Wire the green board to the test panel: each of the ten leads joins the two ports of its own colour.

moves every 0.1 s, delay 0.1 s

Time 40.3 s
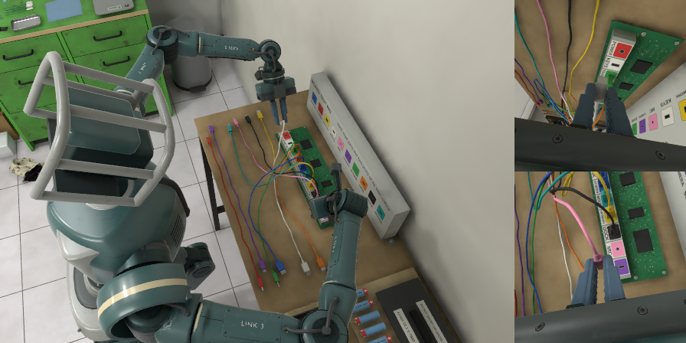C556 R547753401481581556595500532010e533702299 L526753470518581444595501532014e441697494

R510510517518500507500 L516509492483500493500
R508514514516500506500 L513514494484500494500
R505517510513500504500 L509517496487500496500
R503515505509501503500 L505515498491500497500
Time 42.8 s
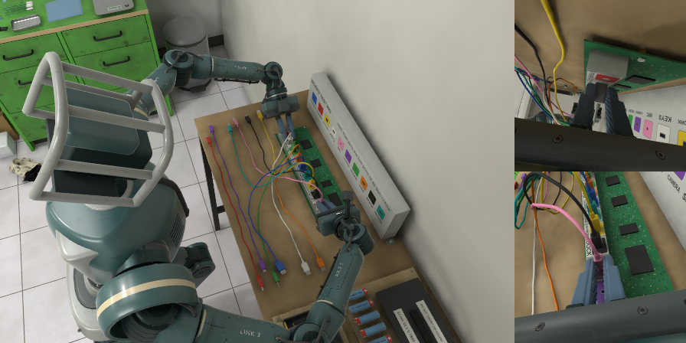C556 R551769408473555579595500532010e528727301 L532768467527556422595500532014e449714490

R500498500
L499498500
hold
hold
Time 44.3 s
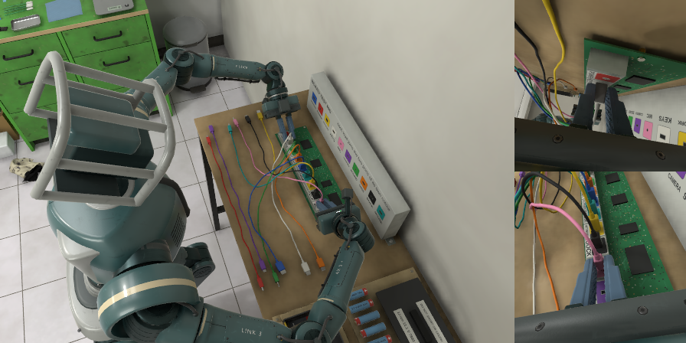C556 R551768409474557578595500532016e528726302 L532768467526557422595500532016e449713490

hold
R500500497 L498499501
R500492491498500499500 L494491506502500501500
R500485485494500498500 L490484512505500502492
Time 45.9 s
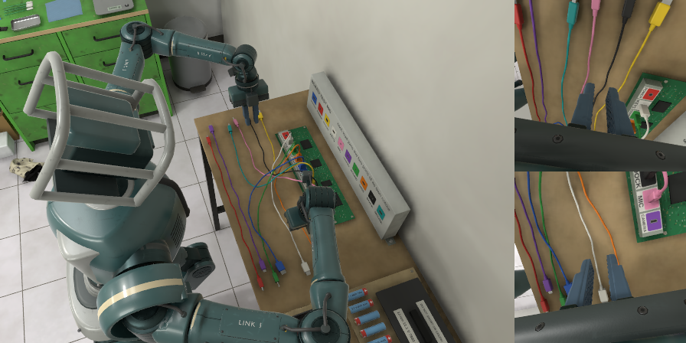C556 R533756384493598521595500532019e533693298 L501756474507598480595500532016e423695497

R478502484482500494500e500482524 L471501497518500507500
R478502485482499494500 L472502497517500507500
R478503485482500494500 L472503498517500507500
R478504485483500494500 L472504498518500506500e501496500
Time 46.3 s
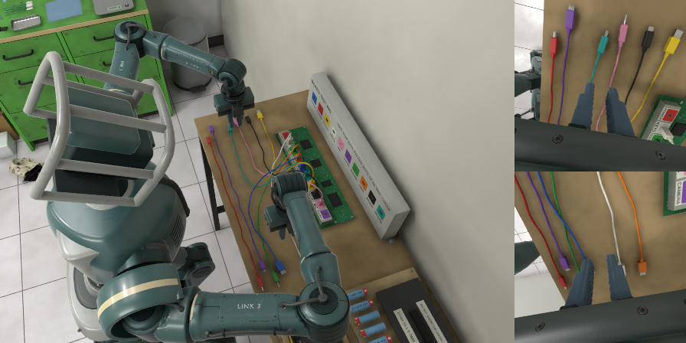C556 R523757377503600493595500532019e533686308 L488757473498600507595500532016e420695497

R478506485483500494500 L472506497518500506500
R479508486482500494500 L473508497517500507500
R481513487482500494500 L474513498517500507500
R483517488483500494500 L477516498517500506500
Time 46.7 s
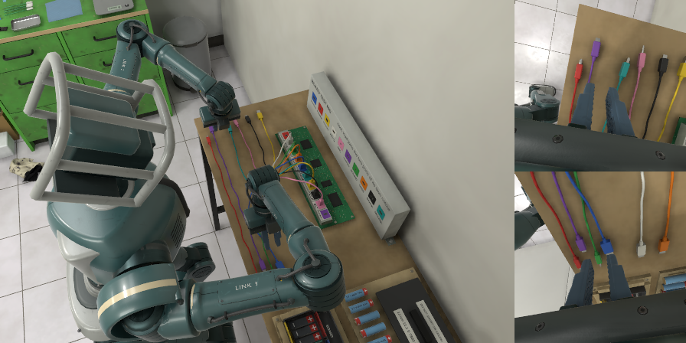C556 R513760370512594467595500533019e532684322 L475759472489593534595499532016e422694497

R488518492486500495500 L484518498514500505500
R493518496489500497500 L491518498510500504500
R497511498494500498500 L496511499505500502500
hold
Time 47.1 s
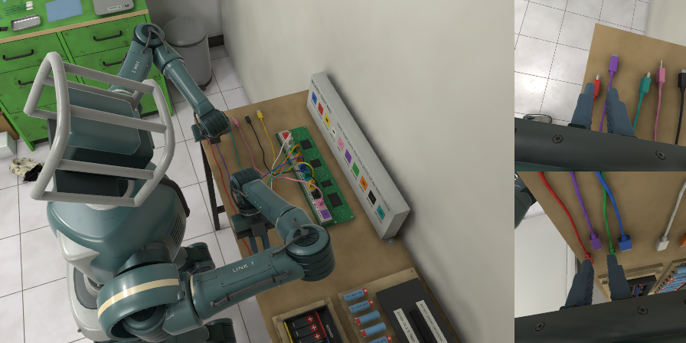C556 R508767367518583447595500533019e529689336 L468767471483583553595499532016e432697496

hold
hold
R502510497500500501500 L499510504500500501500
R502519493500501501500 L497519507
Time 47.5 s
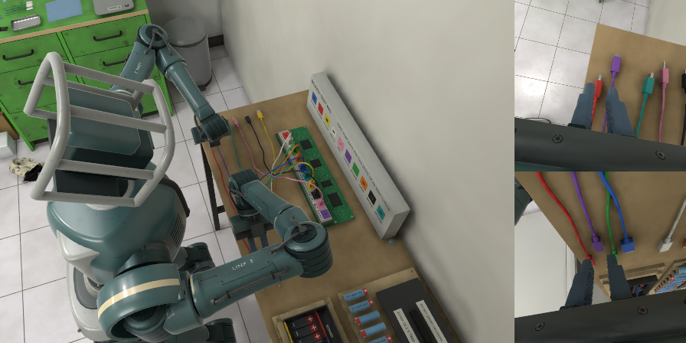C556 R508768366519582446595500533019e529689337 L467767471482582554595499532016e433697496

R502519494 L498519506
R501514498 L499515503
R500508500 L500508501
hold
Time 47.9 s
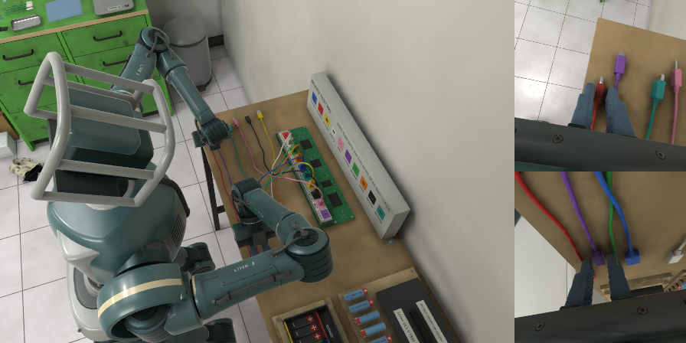C556 R508775364518582445595500532019e529694336 L467775474481582555595500532016e433700496

hold
R500501500501500501481 L500500500500500500483
hold
hold
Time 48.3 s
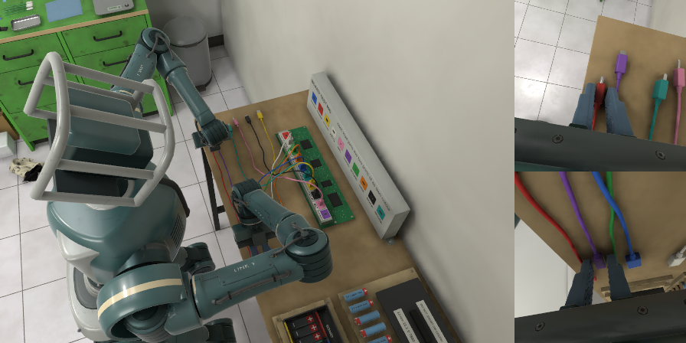C556 R508776364518582446595501532019e530694336 L467776474482582555595500532015e433700496

hold
R500501500500500500500
hold
hold
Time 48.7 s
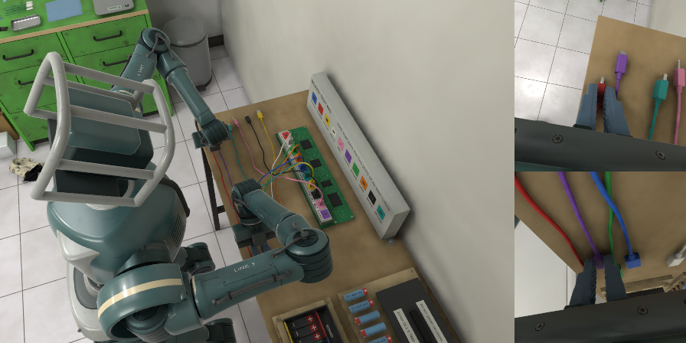C556 R508776364518582446595500531012e530694336 L467776474482582555595500532010e433700496

hold
R500499498 L500499501
R501492494502500501500 L498492506498500500500
R503484488504500502500 L495484513496499499500
R505478484509500503500 L493478518491499497500
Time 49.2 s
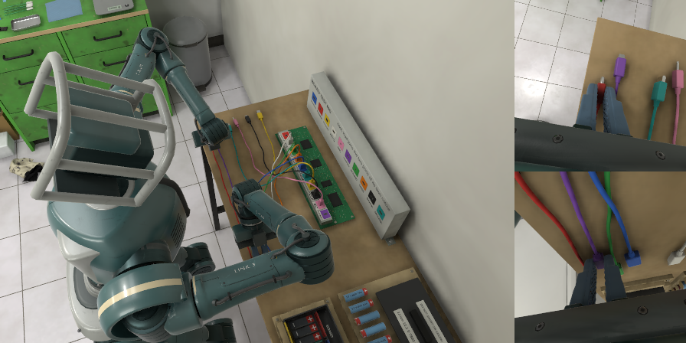C556 R509775363517583447595500532012e530693334 L466774475482582554595501532010e430700497

R506474483514500505500 L492475522486500495500
R506473482516500506500e503477439 L492474522484500494500
R507474484516500506500 L494474521484500494500
R513478496516500506500 L506477515484500495500
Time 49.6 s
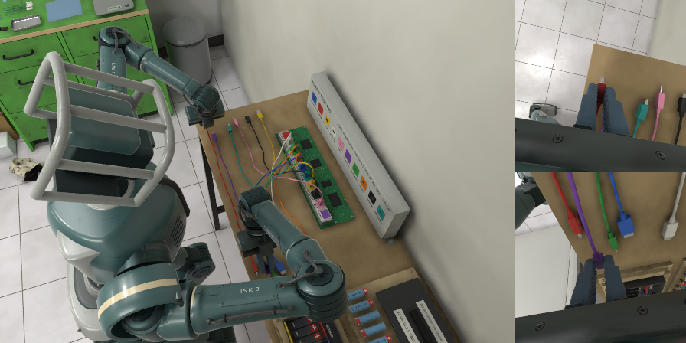C556 R511765357513591461595500532012e532683312 L463765483486591539595501533010e404699496

R519482508516500506500 L521481508484501495500
R522487517516500506500 L531487502484500495500
R522492522516500506500 L534491497484500494500
R522495524516500505500 L535494495484500494500
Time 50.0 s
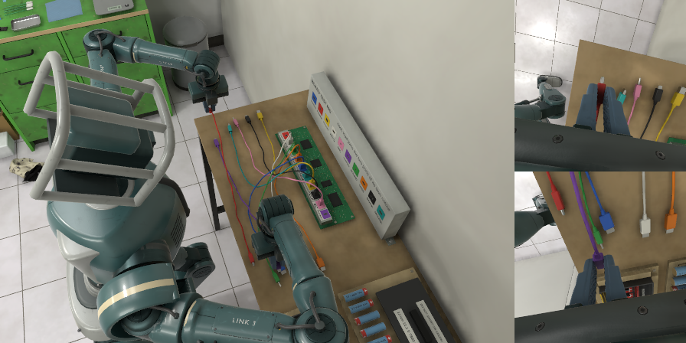C556 R517756357504599485595501532012e530682293 L469756488494599515595501532010e400699495

R521495524516500505500 L535495494483500494500
R521496525517500506500 L534496493483500494500
R521497525517500506500 L534497493484500494500
R520497525517500506500 L535498492484500494500e524493502
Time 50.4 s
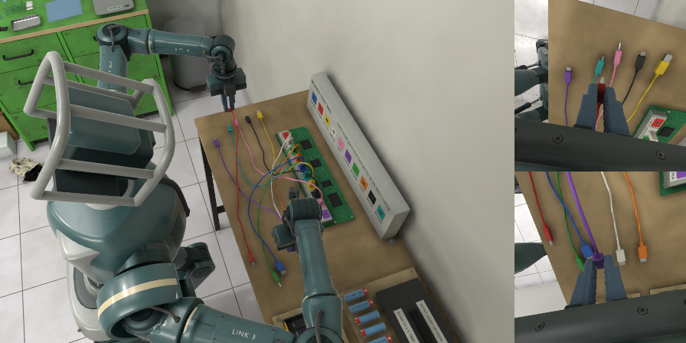C556 R528753369494599514595501532012e529687287 L486753485504599486595501532010e409696497

R520498525517500506500 L535498492484500494500e526494502
R521499525517500505500 L535498493484499494500e526498501
R520499525516500505500 L534499492483499494500e527499500
R520500526516500506500 L534500492483500493500
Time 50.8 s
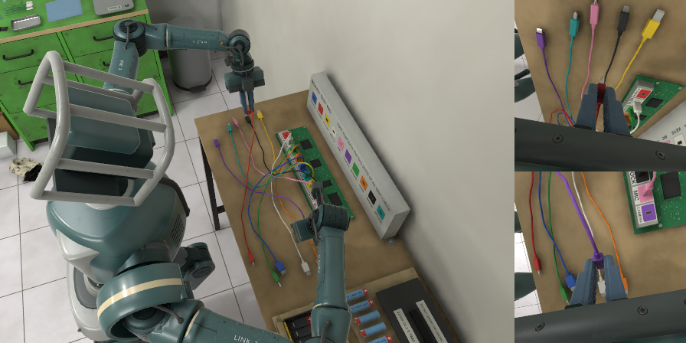C556 R538752380486591538595501532012e529694285 L502752482512592462595501532010e421694497

R520501526517500506500 L534501492484500494500
R520503525517501506500 L535503492483500494500
R520505525517501505500 L534505492483500494500
R519509524517500505500 L532510492484499494500
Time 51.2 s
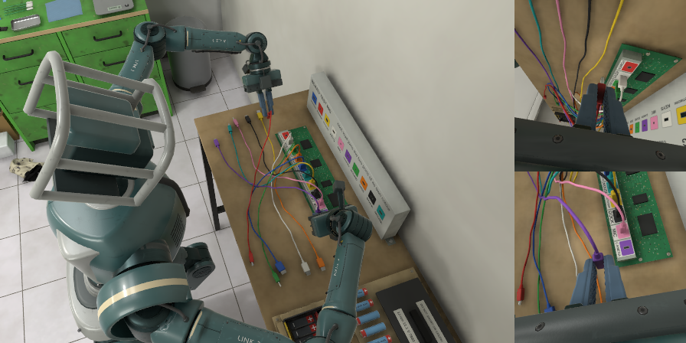C556 R547753391479577560595501532012e530704289 L517752478519577439595501532010e434696496

R516514521516500505500 L529514493485499494500
R511517514512500504500 L520517495488500496500
R506517508508500503500 L511517498493500497500
R503511504 L504511499497499498500
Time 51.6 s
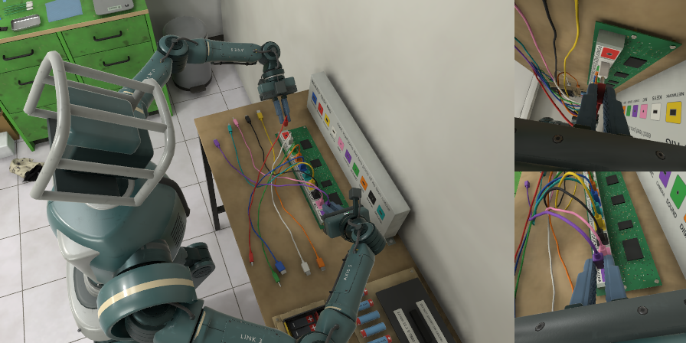C556 R554759400474560576595501532012e530717294 L529758475525560424595501532010e448705492

hold
hold
hold
R498507498501500500500 L499505500
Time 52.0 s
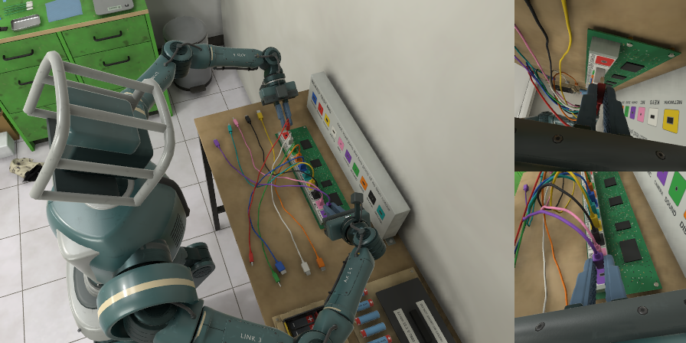C556 R555761401473557578595501532012e529720295 L530761475526557422595500532010e449707491

R497513497 L498510500500501500500
R498512498 L499510500
R499508500 L500507500
R499507500 L500506500
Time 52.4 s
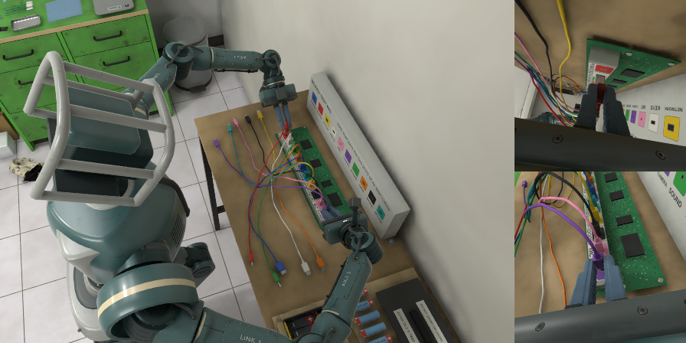C556 R554765400473556578595500532012e528722295 L530764475526557422595500532010e450708491

R500507500 L500507500
R501508500 L500509500
R500511500 L500511501
R500514500 L500514501
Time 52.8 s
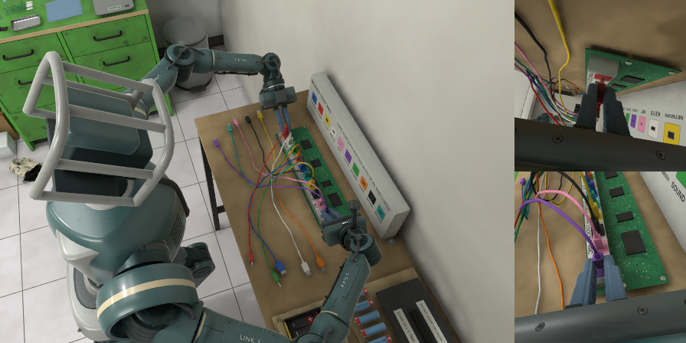C556 R554767400473556579595500532012e528724295 L530766474526557422595500531010e451710490

R500516500 L500516501
R500516500e500501502 L501516500
R500512500 L501511500
R499508500 L501507501
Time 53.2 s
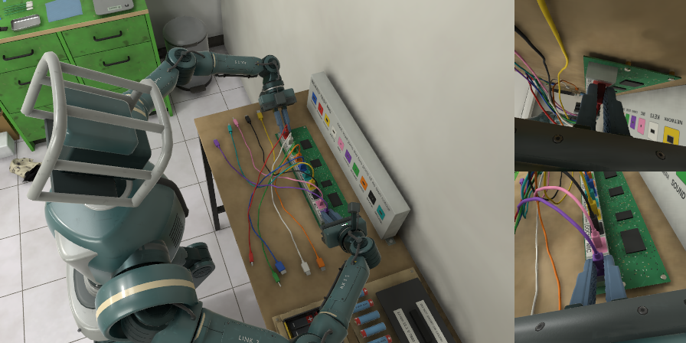C556 R554769400473554580595500532012e527725296 L530768474526556421595499531009e452712489

R499504500 L500503501
R499501500 L500500501
R500499500 L501497501
R500498500
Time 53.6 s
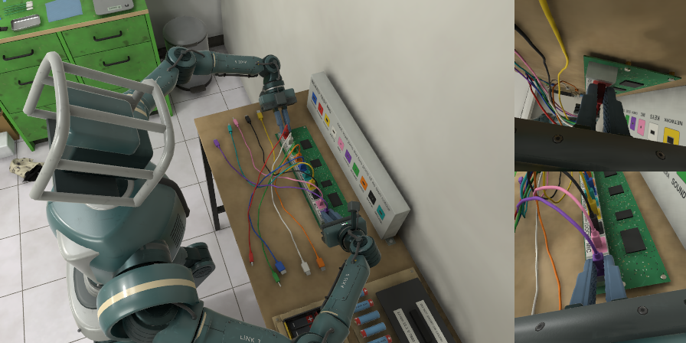C556 R554769400474556579595500532012e528724295 L530768474526557422595500531009e451711490

hold
hold
L500500500500500500500
hold
hold
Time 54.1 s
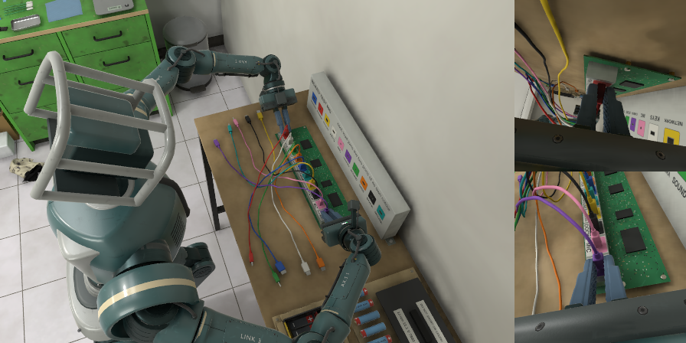C556 R554769400473557578595500532012e528723296 L530768474525558422595501531009e451711490

hold
R500498499501500500510 L500500500500500500510
hold
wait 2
R500499497499500500500 L498497502501500500500
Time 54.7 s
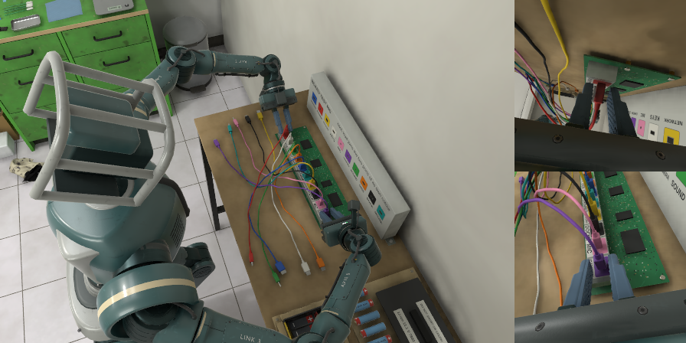C556 R554768400474556578595500532022e528723295 L530768474525558422595501531019e451711490

R501491491497500499500 L495488508503499501500
R500485485493500497495 L491481512506499503500
R497485481488499495500 L486482511511499505500
R494486480484499493500 L482485508516499506500
